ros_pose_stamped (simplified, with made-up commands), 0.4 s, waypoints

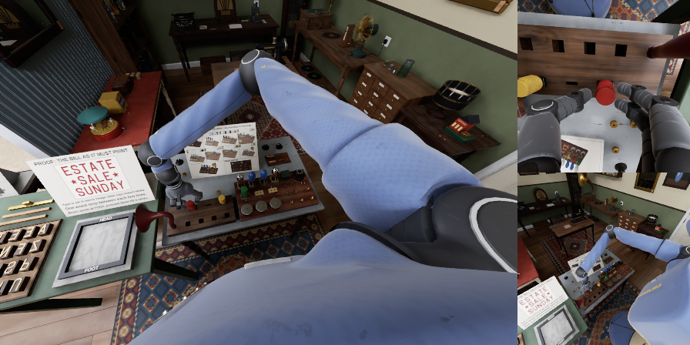R 598 168 105, 0 0 -100, 12 99 0, 41, tips 0 -32 176, 15 31 178, -15 31 178. Base. Head -20 54. Camera 126 -27 898, 54 -20 -82, -34 -94 0
pose: {position: {x: 0.5982, y: 0.1685, z: 0.1052}, orientation: {x: 0.058, y: 0.998, z: -0.001, w: 0.000}}
gripper: {position: 0.0408}
thumb: {thumb_x: 0.0000, thumb_y: -0.0321, thumb_z: 0.1764}
index: {index_x: 0.0152, index_y: 0.0315, index_z: 0.1781}
middle: {middle_x: -0.0152, middle_y: 0.0307, middle_z: 0.1782}
base: {forward: 0.0000, left: 0.0000, turn_left: 0.000}
head: {pan: -0.350, tilt: 0.949}

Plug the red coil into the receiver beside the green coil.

pose: {position: {x: 0.5984, y: 0.1682, z: 0.0838}, orientation: {x: 0.058, y: 0.998, z: -0.001, w: 0.001}}
gripper: {position: 0.0272}
thumb: {thumb_x: 0.0000, thumb_y: -0.0243, thumb_z: 0.1764}
index: {index_x: 0.0152, index_y: 0.0237, index_z: 0.1781}
middle: {middle_x: -0.0152, middle_y: 0.0230, middle_z: 0.1782}
